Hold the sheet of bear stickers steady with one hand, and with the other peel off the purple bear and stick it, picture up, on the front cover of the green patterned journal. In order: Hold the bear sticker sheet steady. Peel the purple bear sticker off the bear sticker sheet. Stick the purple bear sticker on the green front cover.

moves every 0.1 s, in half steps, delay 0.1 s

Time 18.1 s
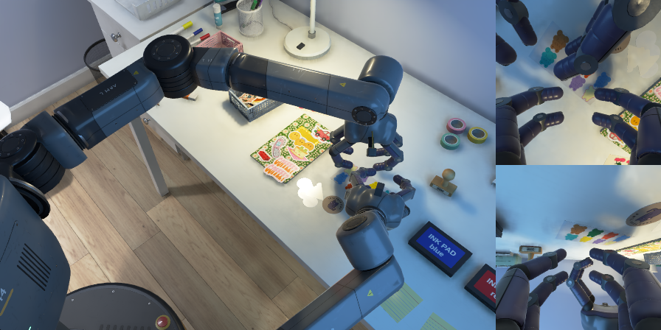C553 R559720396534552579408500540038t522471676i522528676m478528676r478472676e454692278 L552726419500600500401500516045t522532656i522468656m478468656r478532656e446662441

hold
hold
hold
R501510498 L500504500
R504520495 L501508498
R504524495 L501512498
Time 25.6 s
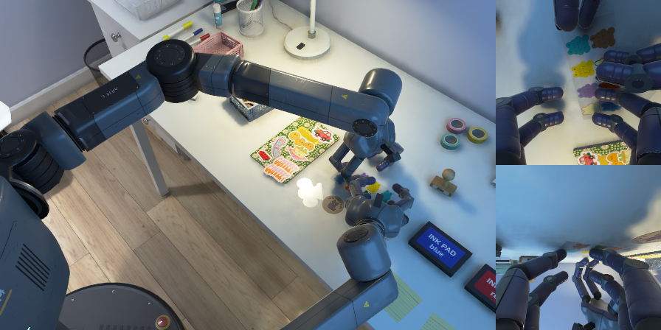C553 R559727396534550580408500539037t522472676i522528676m478528676r478472676e453696279 L554734419500600501410501456046t522533656i522468656m478468656r478532656e447665440

L503504499500520500500
L503504497500526500500
L503504497501530498500
L503504497503532499500
Rt500497501i500508502 L503504497503532499500
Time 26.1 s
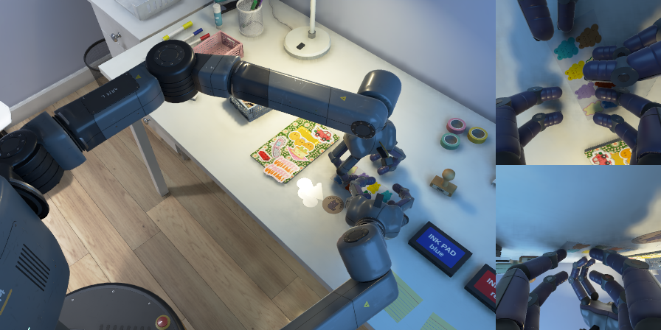C553 R559727396534550580408500539037t522472676i522528676m478528676r478472676e453696279 L554734418502600501403502478048t522534657i522466657m478466657r478534657e447665441

L503504497503532499500
L503504499501532498500
L503504497501530498500e497492503
Ri500508502 L503504497503526499500
L503502497502518501500
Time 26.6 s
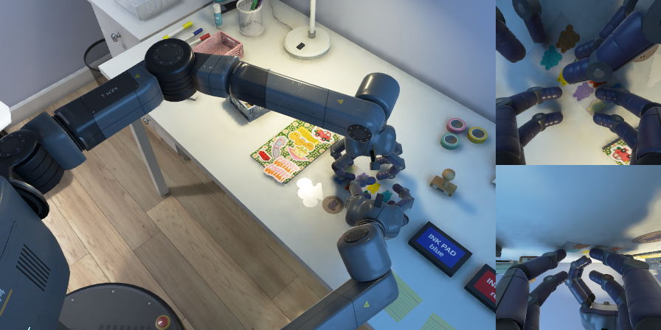C553 R559727396534550580408499540038t522471676i522528676m478528676r478472676e453696279 L554734417504600502400504506048t522534657i522466657m478466657r478534657e447665441

L502504501500510500500
Rt501499500
hold
hold
L506506502499500502500
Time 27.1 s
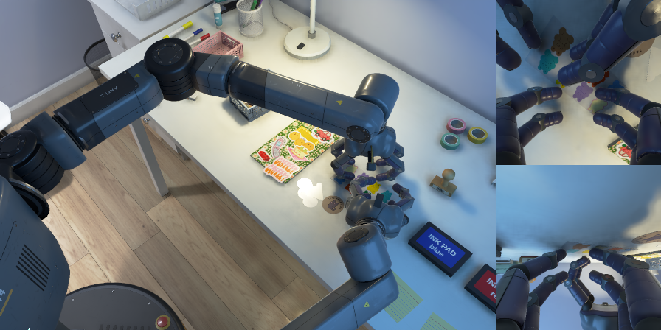C553 R559727396534550580408499539038t522471676i522529676m478528676r478472676e453696279 L554734417505600503401504515048t522534657i522466657m478466657r478534657e446665442

L507508503
L506512501497500501500
Ri500509502 L503512499
L502512501
Rt501500500 L504514502
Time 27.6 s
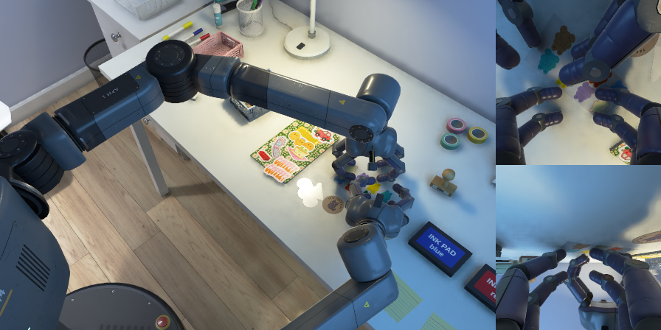C553 R559727396534550580408500539039t522471676i522529676m478528676r478472676e453696279 L555735417504600501401504515048t522533656i522466657m478466657r478534657e447665441

hold
Lt500501501
hold
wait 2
L506514501503500499500t500501502
Rt500501500 Lt500502502
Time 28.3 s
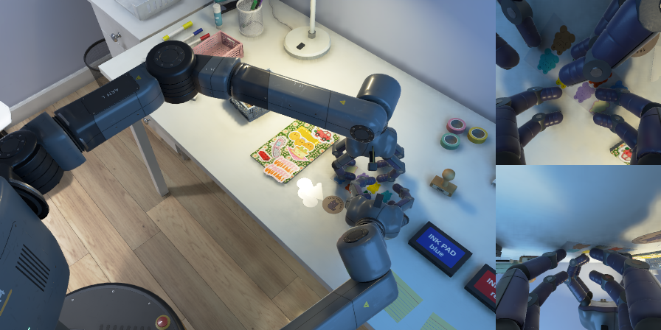C553 R559727396534550580408500539039t522471676i522529676m478528676r478472676e453696279 L555735417504600501401503515048t522533656i522466657m478466657r478534656e447666440

L506514501
L509514499t500501502r500500501
hold
L506514501
Lt500499502
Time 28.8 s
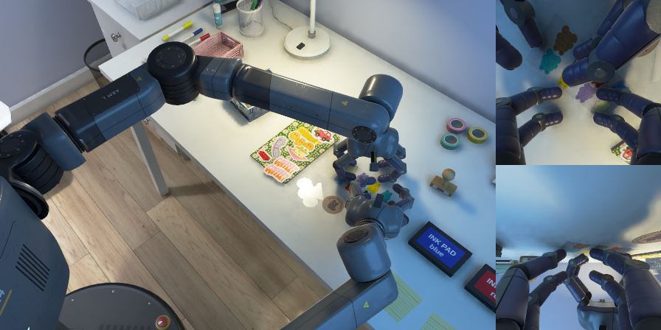C553 R559727395534550580408500540038t522471676i522529676m478528676r478472676e453696279 L556735417503600502401503515050t522535656i522466657m478466657r478534657e448666439

L506514501
hold
Lt500499502
L506514501
hold
Lt500498502
Rt501502499 L508516501
Lt500497501
hold
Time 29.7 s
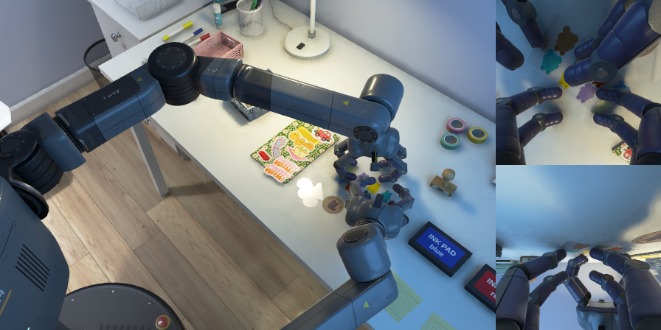C553 R559727395534550580408500540038t522471676i522529676m478528676r478472676e453696279 L556735417503600502401503516050t522535657i522466657m478466657r478534657e449666439

Rt500501500 L508516501
Lt500496500
hold
Lt500495500r500499500
L511514500t500495500
Lt500496500
Lt500499500
hold
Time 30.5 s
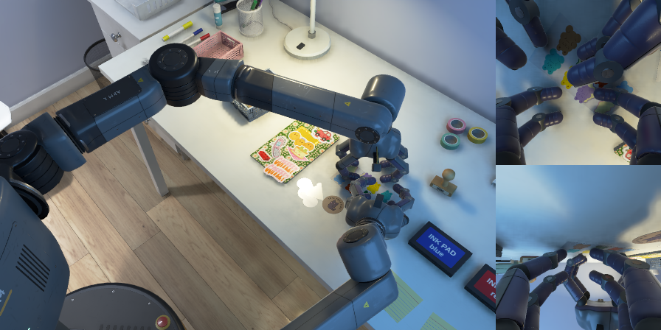C553 R560727395534550580408499540038t522472676i522529676m478528676r478472676e453696279 L557735416503600502401503515046t522531656i522466657m478466657r478534656e449666438

Ri500508501 L506512501t500501501r500500501
L509512499t500501501
Rt500500501 Lt500502501
Lr500501501
Rt500499500i500507502
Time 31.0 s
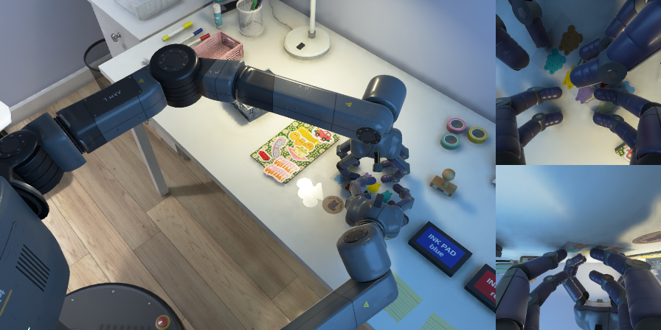C553 R560727396534550580408500540038t522472676i522529675m478528676r478472676e453696279 L557736416504600502401503515046t522532656i522466657m478466657r478534656e449666438

Rt501499500 Lt500502500
hold
Rt501499500
L504512502500498500500t500502501
Ri500507503 L501510503500484500500
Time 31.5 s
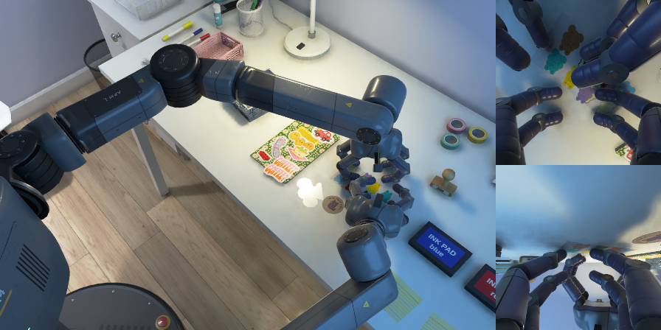C553 R559727396534550580408500540038t522472676i522529675m478528676r478472676e453696279 L558736416504600503401503515047t522533655i522466657m478466657r478534656e449666437

L499506506498470499500r500500502
L499506508498464499500
L499506508500462500500
L499508508500462500500r500503502
L499508508501464498500
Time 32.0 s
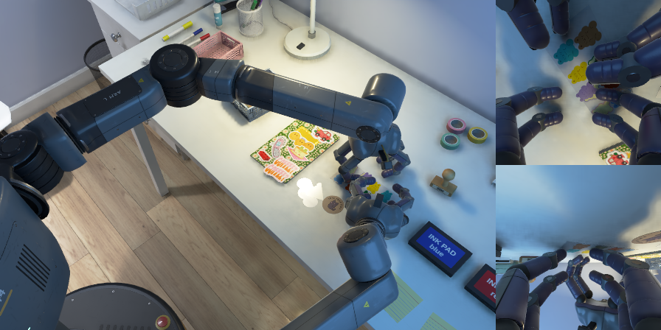C553 R559727396534550580408500539038t522471676i522528676m478528676r478472676e453696279 L557735418503600503401503485049t522534656i522466657m478466657r478532657e449666438

Ri500508502 L497508507501464498500e494496508
L497506507500464500500e496494505
L499502506500478500500r500504501e499494502
L499496502500492500500t500499500
L493494497497494503500t500499501
